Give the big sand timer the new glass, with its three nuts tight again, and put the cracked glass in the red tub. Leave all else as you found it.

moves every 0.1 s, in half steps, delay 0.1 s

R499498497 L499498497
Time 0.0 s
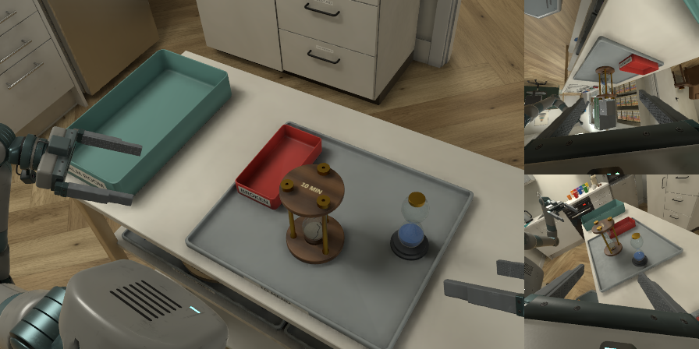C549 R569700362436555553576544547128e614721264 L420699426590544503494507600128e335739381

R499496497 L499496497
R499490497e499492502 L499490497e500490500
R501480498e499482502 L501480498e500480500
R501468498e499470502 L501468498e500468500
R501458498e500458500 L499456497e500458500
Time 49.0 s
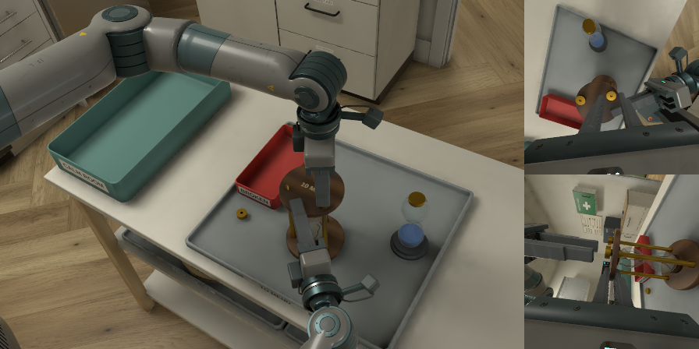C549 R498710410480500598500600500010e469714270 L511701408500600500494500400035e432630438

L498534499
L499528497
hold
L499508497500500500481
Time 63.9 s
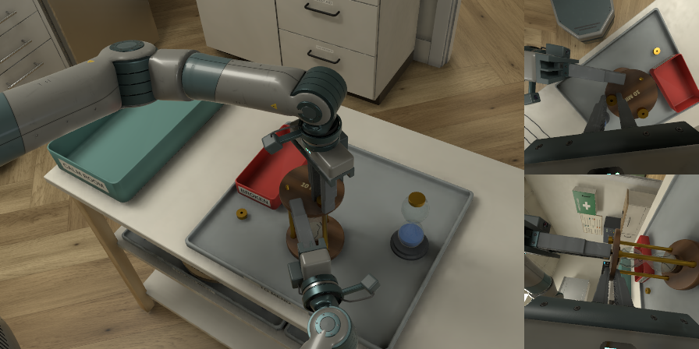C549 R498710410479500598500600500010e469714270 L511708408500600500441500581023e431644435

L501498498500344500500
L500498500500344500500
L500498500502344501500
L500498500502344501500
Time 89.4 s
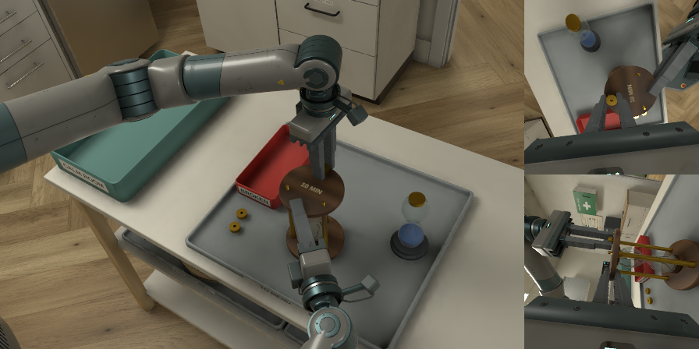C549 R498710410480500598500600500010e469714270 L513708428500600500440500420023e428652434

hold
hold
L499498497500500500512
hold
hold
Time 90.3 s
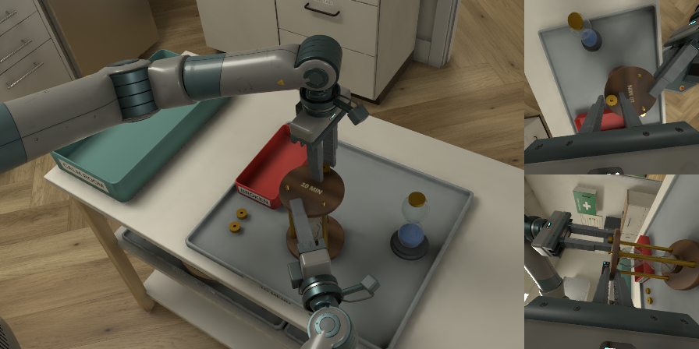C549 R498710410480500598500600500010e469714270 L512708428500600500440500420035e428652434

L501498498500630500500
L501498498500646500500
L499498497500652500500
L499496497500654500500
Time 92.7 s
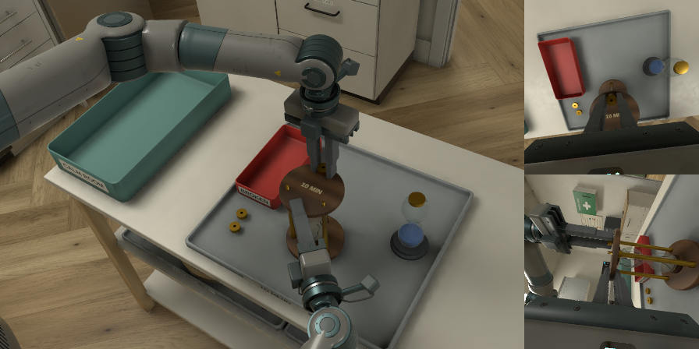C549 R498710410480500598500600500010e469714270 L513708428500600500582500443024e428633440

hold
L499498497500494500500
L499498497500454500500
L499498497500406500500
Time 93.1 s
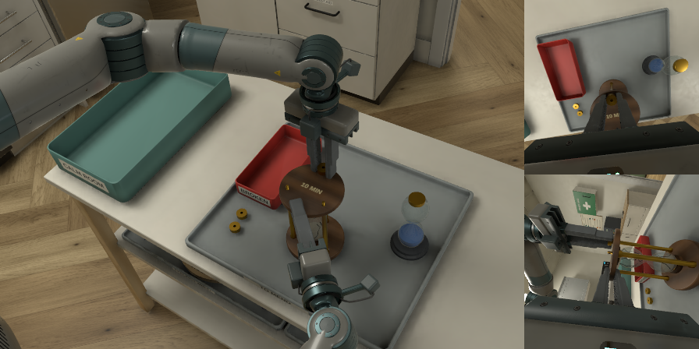C549 R498710410480500598500600500010e469714270 L513708428500600500582500443023e428633440

L499496497500370500500
L499496497500354500500
L500496496500348500500
L500496496500344500500
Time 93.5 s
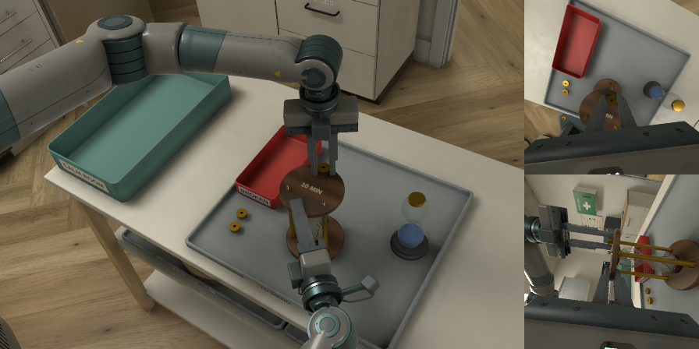C549 R498710410480500598500600500010e469714270 L513708428500600500600500507023e428635440

L500496496500344500500
L499496497500344500500
L499496497498344499500
L499496497498344499500
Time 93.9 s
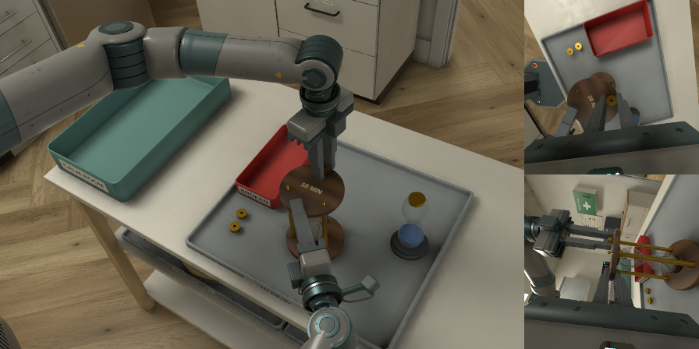C549 R498710410480500598500600500010e469714270 L512708428500600500560500580023e428637439

L499496497498344499500
L501496498500344500500
L501496498500344500500
L501496498500344500500
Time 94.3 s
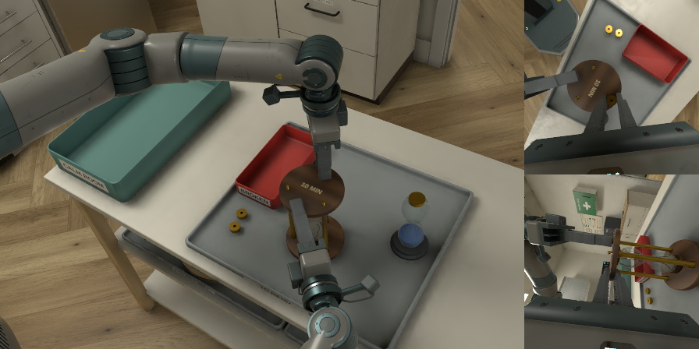C549 R498710410480500598500600500010e469714270 L512708428500600500479500598023e428640439

L501496498500344500500
L501496498500344500500
L499496497500344500500
L499496497501344498500
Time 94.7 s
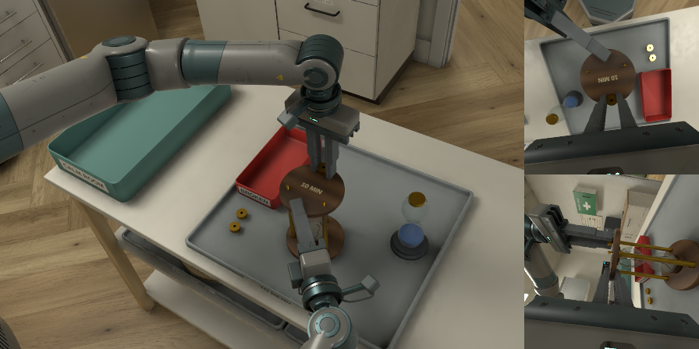C549 R498710410480500598500600500010e469714270 L513708428500600500412500548023e428643437

L499496497500344500500
L499496497500344500500e506532483
L499496497500344500500
L499496497500352500500
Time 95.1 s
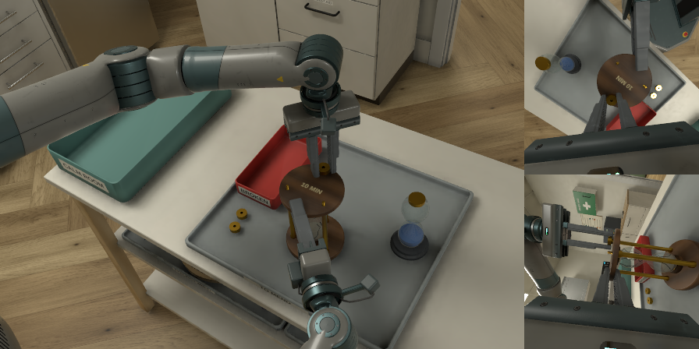C549 R498710410480500598500600500010e469714270 L513708428500600500406500465023e428647436

L499496497500392500500
L499496497500438500500
hold
hold
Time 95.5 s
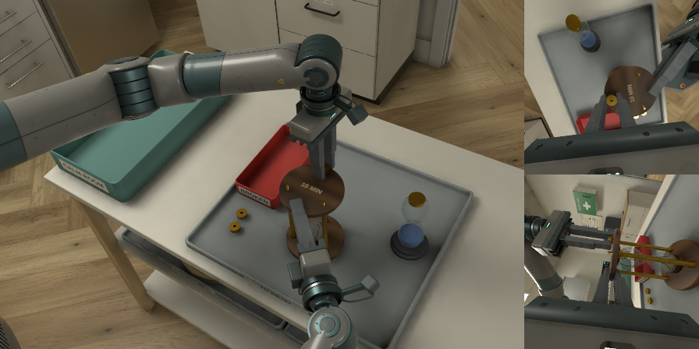C549 R498710410480500598500600500010e469714270 L513708428500600500440500420023e428651434

hold
hold
L499496497500500500512
hold
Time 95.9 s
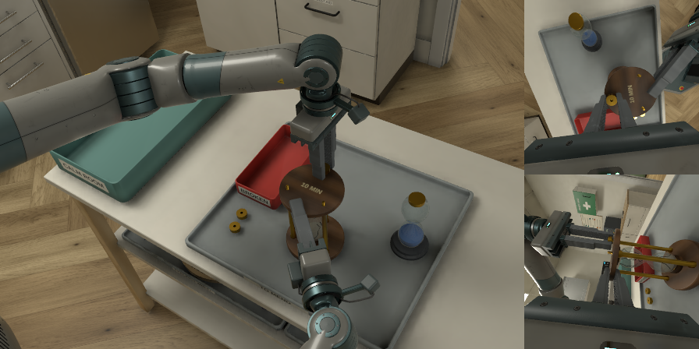C549 R498710410480500598500600500010e469714270 L513708428500600500441500419026e428651434

hold
hold
L499498497500508500500
L499498497500548500500
L499498497500594500500
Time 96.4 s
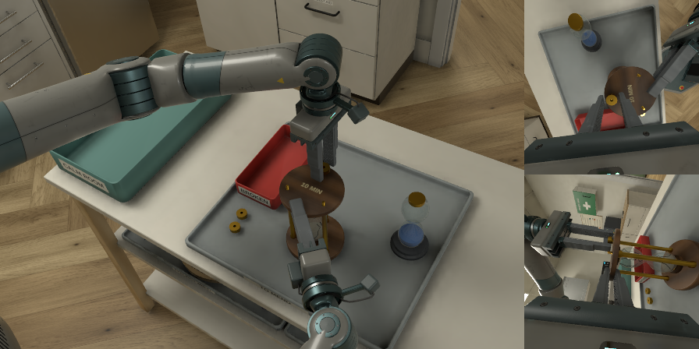C549 R498710410480500598500600500010e469714270 L513707428500600500439500420035e428651434

L499498497500628500500
L499498497500646500500
L499498497501652498500
L499498497501654498500
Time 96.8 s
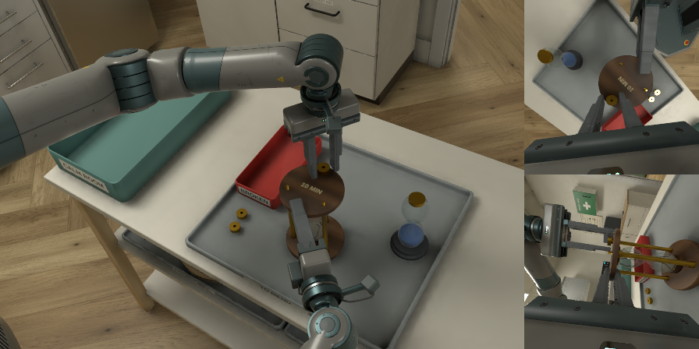C549 R498710410480500598500600500010e469714270 L513708428500600500403500476035e428648435

L499498497501656498500
L501496498500656500500
L499498497500656500500
L499498497500656500500
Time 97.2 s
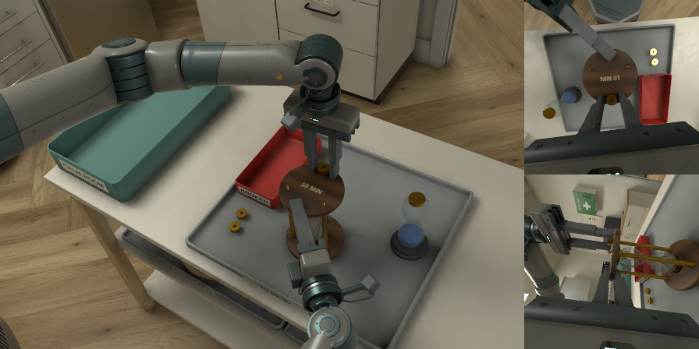C549 R498710410480500598500600500010e469714270 L513708428500600500418500557035e428644437

L499498497500656500500
L499498497500656500500
L499496497500656500500
L499496497500656500500
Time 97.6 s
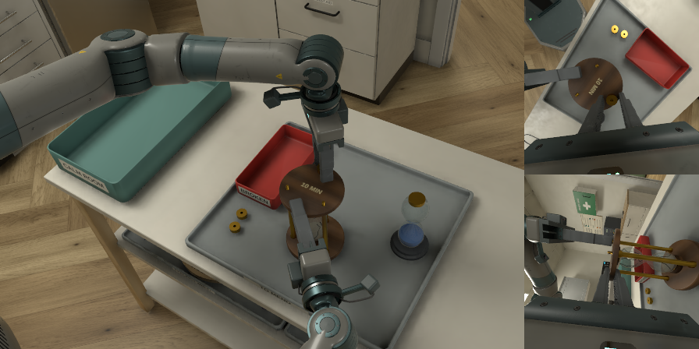C549 R498710410480500598500600500010e469714270 L513708428500600500490500599035e428640438

L499498497500656500500
L501498498500656500500
L499498497500654500500
L499498497500654500500
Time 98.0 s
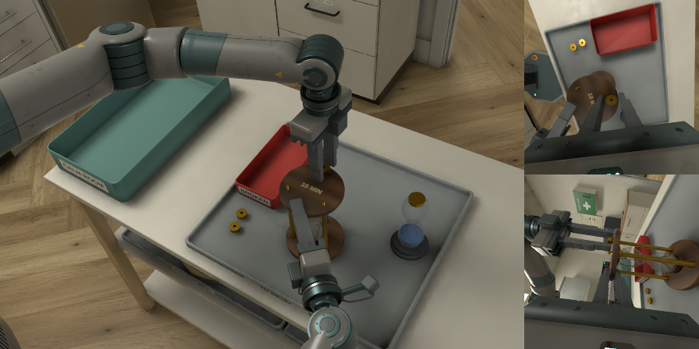C549 R498710410480500598500600500010e469714270 L513708428500600500569500573035e428637439

L499496497500656500500
L499496497500656500500
L499498497500656500500
L499498497500648500500
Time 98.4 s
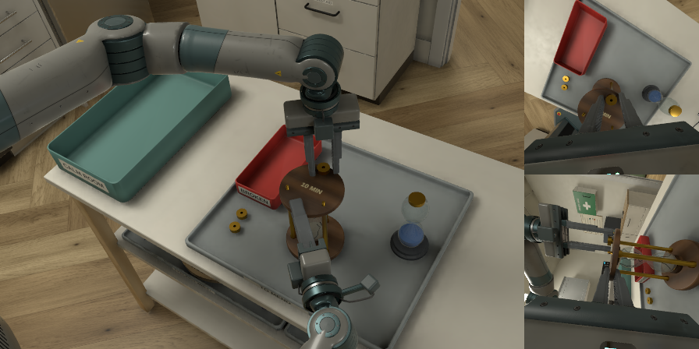C549 R498710410480500598500600500010e469714270 L513708428500600500600500496035e428635440

L499498497500608500500
L499496497500562500481
hold
hold
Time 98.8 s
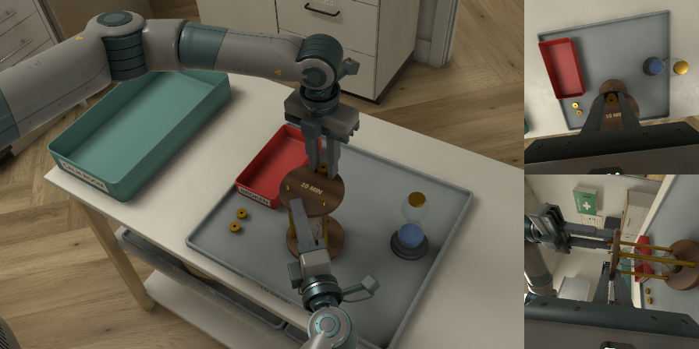C549 R498710410480500598500600500010e469714270 L513708428500600500582500443024e428633440

hold
L500498496500492500500
L500498496500452500500
L500498496500406500500
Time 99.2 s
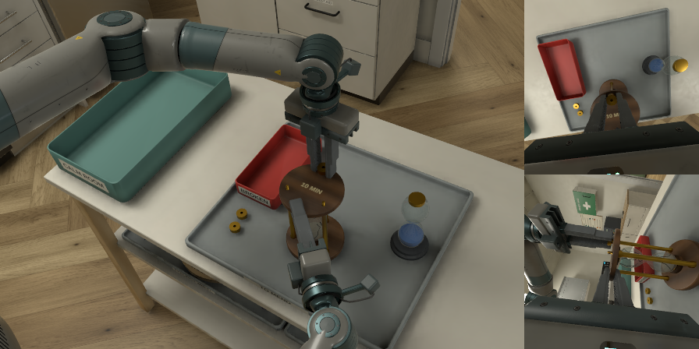C549 R498710410480500598500600500010e469714270 L513708428500600500582500443023e428633440

L499498497500370500500
L499498497500354500500
L499498497500348500500
L500498496500346500500
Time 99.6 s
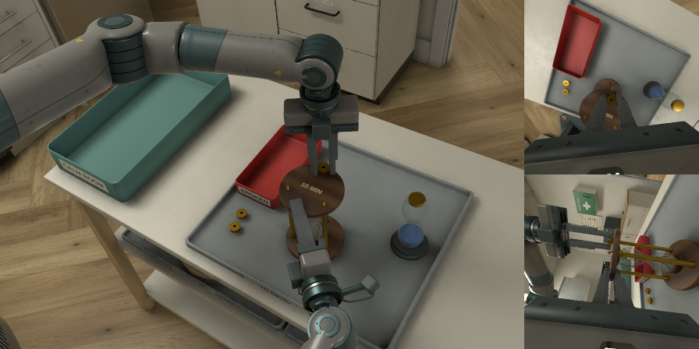C549 R498710410480500598500600500010e469714270 L513708428500600500600500508023e428634440

L500498496500344500500
L500498496500344500500
L499498497500344500500
L499498497500344500500
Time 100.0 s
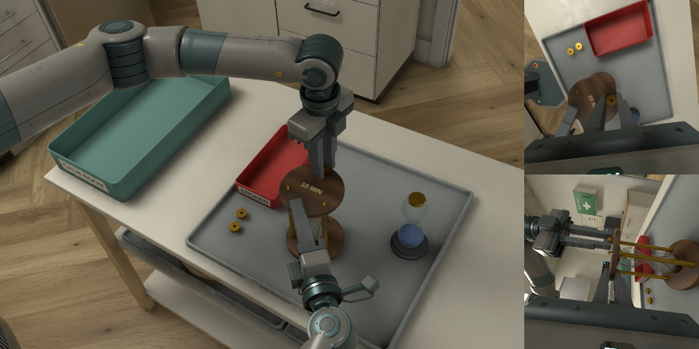C549 R498710410480500598500600500010e469714270 L512707428500600500560500580023e428637439

L499498497500344500500
L501498498500344500500
L501498498500344500500
L501498498500344500500
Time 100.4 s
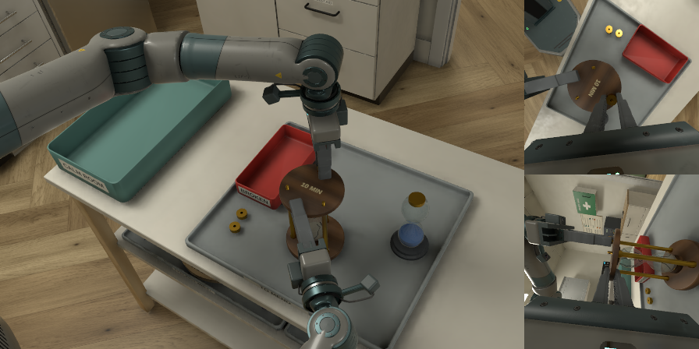C549 R498710410480500598500600500010e469714270 L512707428500600500479500598023e428639439

L499498497500344500500
L499498497500344500500
L499498497500344500500
L499498497500344500500e505530487
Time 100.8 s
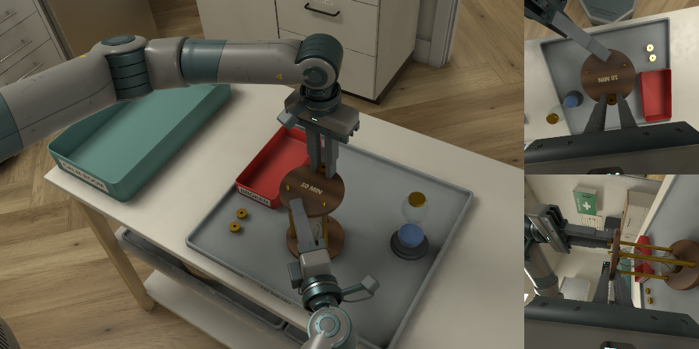C549 R498710410480500598500600500010e469714270 L512707428500600500412500548023e428643438

L499498497500344500500
L499498497500344500500
L499498497500344500500
L499498497500352500500
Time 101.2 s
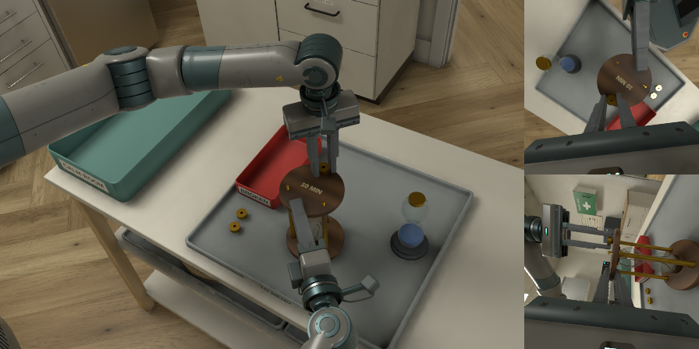C549 R498710410480500598500600500010e469714270 L513707428500600500406500465023e428647436

L499498497500392500500
L499498497500438500500
hold
hold
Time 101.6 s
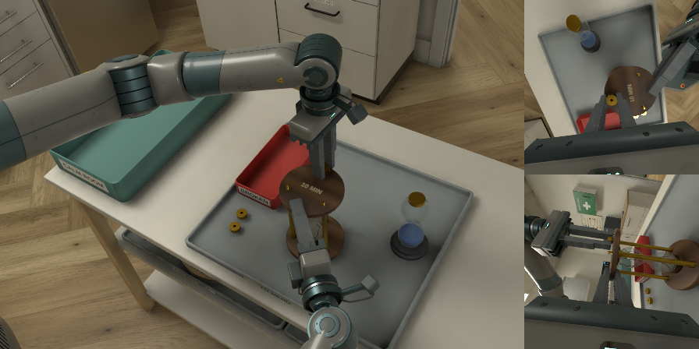C549 R498710410480500598500600500010e469714270 L513707428500600500440500420023e428650435

hold
hold
L499498497500500500512
hold
hold
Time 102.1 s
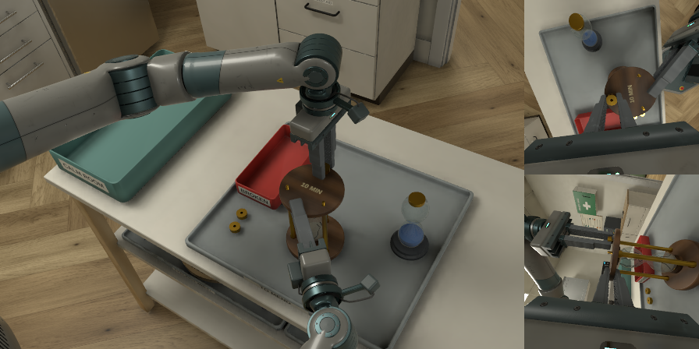C549 R498710410480500598500600500010e469714270 L513707428500600500441500419032e428651435

hold
L499496497500508500500
L499496497500546500500
L499498497500592500500
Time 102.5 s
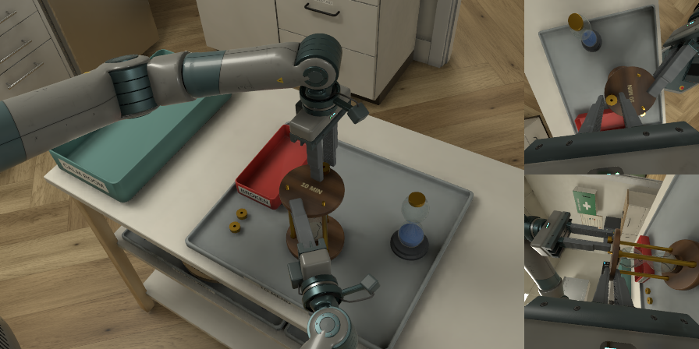C549 R498710410480500598500600500010e469714270 L512707428500600500439500420035e428651435

L499498497500628500500
L499498497502644501500
L501496498501650498500
L501498498500652500500
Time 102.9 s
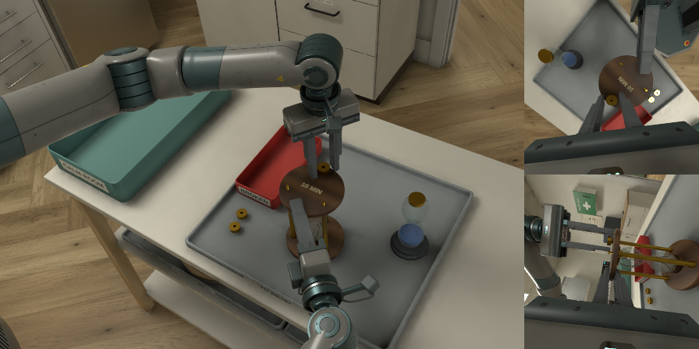C549 R498710410480500598500600500010e469714270 L513707428500600500403500475035e428647436

L499498497500654500500
L499498497500654500500
L499498497500654500500
L499496497500654500500
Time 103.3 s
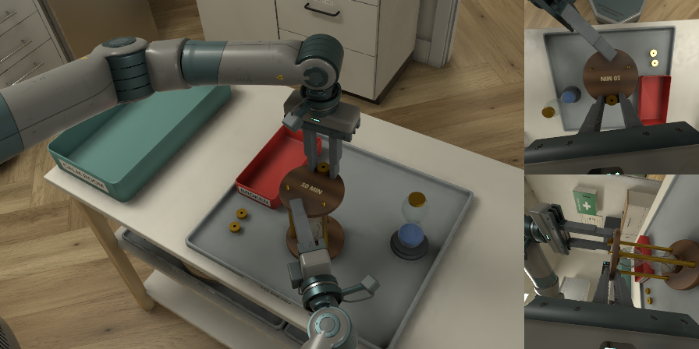C549 R498710410480500598500600500010e469714270 L513708428500600500417500556035e428643437

L499498497500654500500
L499498497500654500500
L499498497500654500500
L499498497500654500500
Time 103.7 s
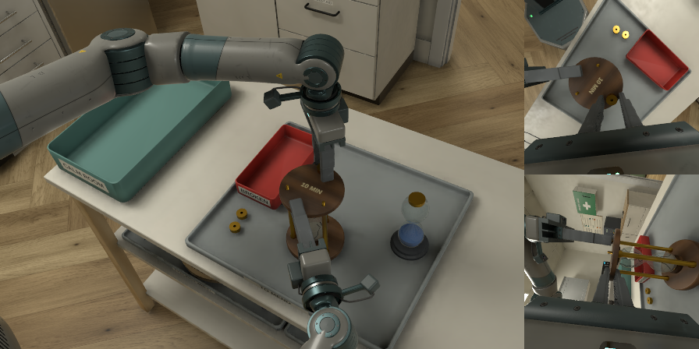C549 R498710410480500598500600500010e469714270 L513707428500600500487500599035e428640438

L499498497500654500500
L501498498500654500500
L499498497500654500500
L499498497500652500500
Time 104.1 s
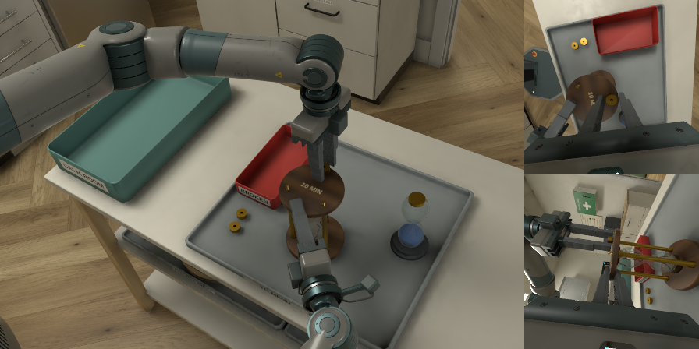C549 R498710410480500598500600500010e469714270 L513708428500600500566500576035e428637439

L499496497500652500500
L499496497500654500500
L499498497500654500500
L499498497500654500500
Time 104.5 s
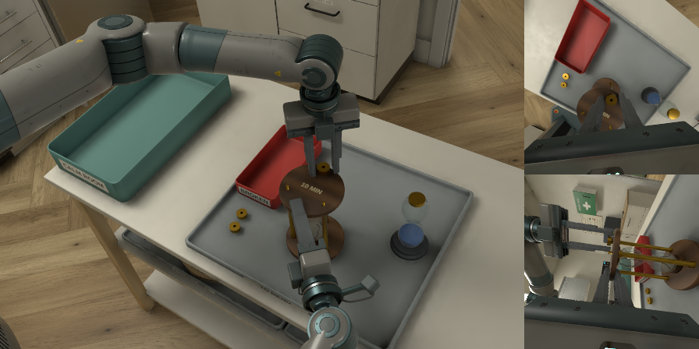C549 R498710410480500598500600500010e469714270 L513707428500600500600500501035e428634440

L499498497500654500500
L499498497500654500500
L499498497502654501500
L499498497502646501500
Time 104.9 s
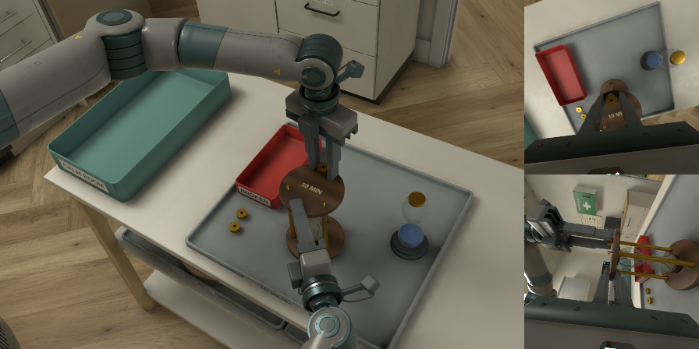C549 R498710410480500598500600500010e469714270 L512708428500600500567500426035e428632440

L501498498500606500500
L499498497500562500481
hold
hold
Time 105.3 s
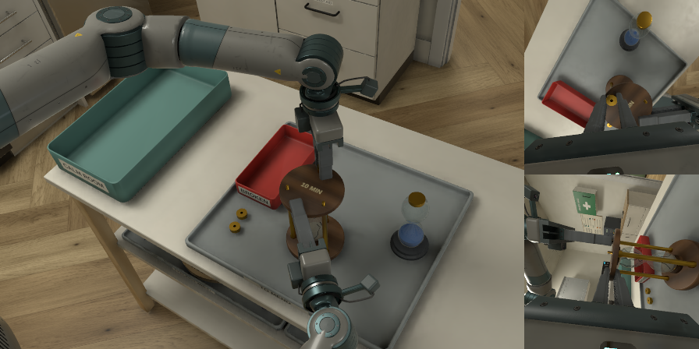C549 R498710410480500598500600500010e469714270 L513708428500600500518500402024e428631441

hold
L499498497500492500500
L499498497500452500500
L499498497500406500500
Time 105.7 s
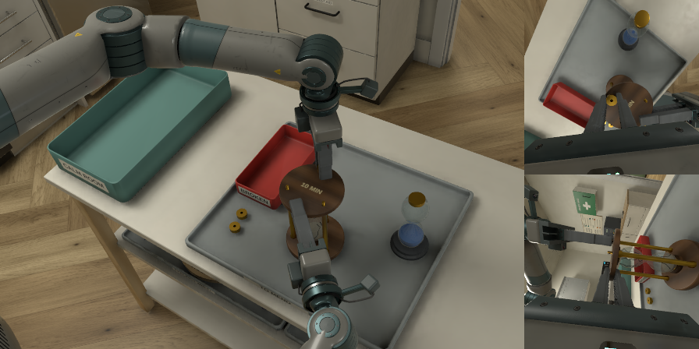C549 R498710410480500598500600500010e469714270 L513708428500600500518500402023e428631441

L499498497500372500500
L499496497500356500500
L499496497500350500500
L500496496500348500500
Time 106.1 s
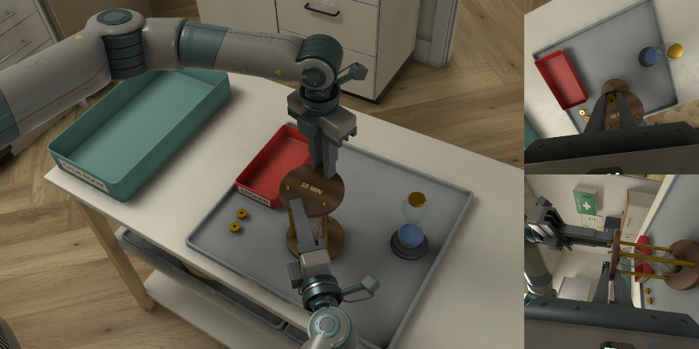C549 R498710410480500598500600500010e469714270 L513708428500600500575500434023e428632440

L500496496500346500500
L500496496500346500500
L500496496500346500500
L500496496500346500500
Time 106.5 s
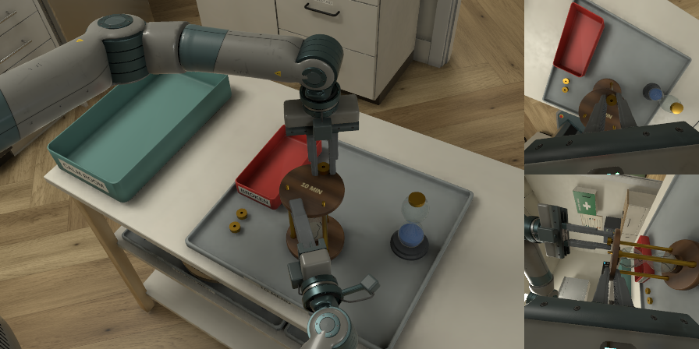C549 R498710410480500598500600500010e469714270 L513708428500600500599500512023e428634440

L499496497498346499500
L499496497498346499500
L499496497500346500500
L500496496500346500500
